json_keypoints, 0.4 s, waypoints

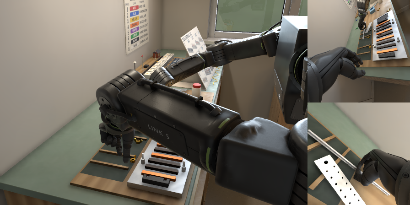R 589 -130 16, 0 4 -100, 100 4 0, 0, tips 15 33 90, 16 43 92, 5 37 56, -8 34 51, -17 33 46. L 453 302 173, 0 0 -100, -58 82 1, 16, tips 13 -25 105, 20 -53 105, 5 -53 105, -9 -34 55, -18 -33 50. Base. Camera 248 750 514, 27 -87 -41, -96 -30 0
{"right": {"points": [589.2, -134.7, 135.8, 578.8, -130.2, 15.9, 598.8, -129.4, 15.9], "thumb": [14.6, 32.6, 89.8], "index": [16.2, 43.5, 91.6], "middle": [5.5, 36.7, 56.0], "ring": [-8.2, 33.9, 51.1], "little": [-17.4, 32.8, 45.9]}, "left": {"points": [453.7, 301.6, 292.9, 443.0, 316.7, 173.0, 463.5, 287.6, 172.8], "thumb": [12.5, -25.1, 104.7], "index": [19.6, -53.2, 105.2], "middle": [5.1, -53.4, 105.3], "ring": [-8.5, -34.3, 55.3], "little": [-17.5, -33.2, 50.1]}, "base": [0.0, 0.0, 0.000]}

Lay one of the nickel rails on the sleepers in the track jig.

{"right": {"points": [587.7, -131.7, 154.4, 577.2, -127.3, 34.5, 597.2, -126.5, 34.4], "thumb": [15.7, 44.1, 83.6], "index": [18.1, 32.3, 84.2], "middle": [5.5, 36.7, 53.6], "ring": [-8.2, 33.9, 48.8], "little": [-17.5, 33.8, 43.5]}, "left": {"points": [454.0, 301.6, 292.8, 443.3, 316.7, 172.9, 463.7, 287.6, 172.7], "thumb": [12.6, -25.1, 104.7], "index": [19.7, -52.7, 105.5], "middle": [5.1, -53.9, 105.7], "ring": [-8.6, -34.4, 54.5], "little": [-17.6, -33.2, 49.9]}, "base": [0.0, 0.1, 0.000]}
